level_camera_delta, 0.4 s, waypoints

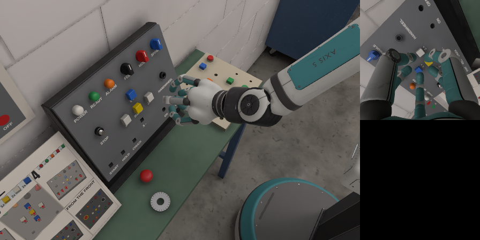R 11 593 466, -65 57 51, -63 -2 -77, 34, tips 0 -25 147, 25 -8 146, 15 20 146, -14 20 146, -24 -8 147. Base. Camera 831, 3 83 56, 100 -4 0

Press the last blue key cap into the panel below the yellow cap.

R535500553477507478501t500500500i500500500m500500500r500500500l500500500
